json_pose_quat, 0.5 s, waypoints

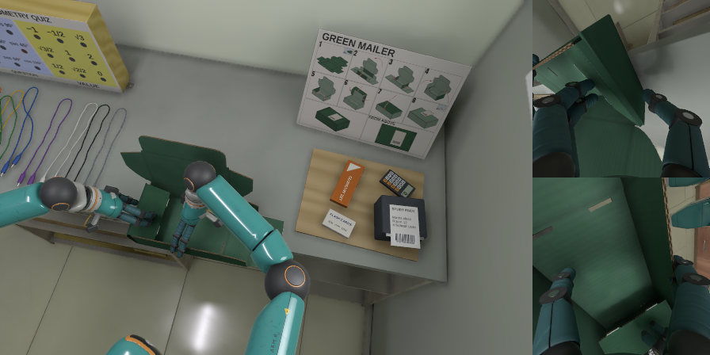R 469 0 881, -29 11 -95, -90 31 31, 126, tips 0 -75 146, 12 74 147, -12 74 146. L 487 154 906, 27 -44 -86, 46 84 -29, 64, tips 0 38 146, 12 -44 147, -12 -41 148. Base. Camera 229 -231 1855, 41 7 -91, 23 -97 3
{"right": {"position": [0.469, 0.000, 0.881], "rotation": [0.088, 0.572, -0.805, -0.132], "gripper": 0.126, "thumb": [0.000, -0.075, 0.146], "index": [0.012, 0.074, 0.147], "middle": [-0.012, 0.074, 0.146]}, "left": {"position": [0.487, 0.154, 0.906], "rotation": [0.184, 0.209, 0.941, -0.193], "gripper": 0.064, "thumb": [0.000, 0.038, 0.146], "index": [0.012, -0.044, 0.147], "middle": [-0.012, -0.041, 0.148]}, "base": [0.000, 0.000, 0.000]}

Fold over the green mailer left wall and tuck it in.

{"right": {"position": [0.470, -0.002, 0.872], "rotation": [0.100, 0.561, -0.810, -0.141], "gripper": 0.117, "thumb": [0.000, -0.071, 0.147], "index": [0.012, 0.071, 0.147], "middle": [-0.012, 0.059, 0.151]}, "left": {"position": [0.486, 0.148, 0.909], "rotation": [0.091, 0.084, 0.985, -0.118], "gripper": 0.057, "thumb": [0.000, 0.035, 0.146], "index": [0.012, -0.043, 0.147], "middle": [-0.012, -0.032, 0.147]}}
